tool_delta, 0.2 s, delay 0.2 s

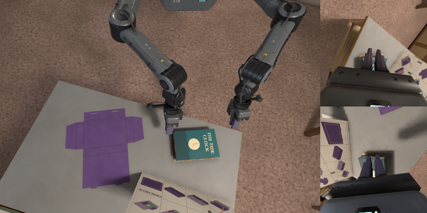R 84 773 199, -1 90 -44, -9 44 89, 12. L 388 774 231, 10 90 -43, 9 -44 -89, 12. Base. Camera 890, 5 93 37, 100 -6 0

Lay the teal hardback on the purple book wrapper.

R500504510500500500500 L500496509 B500500500
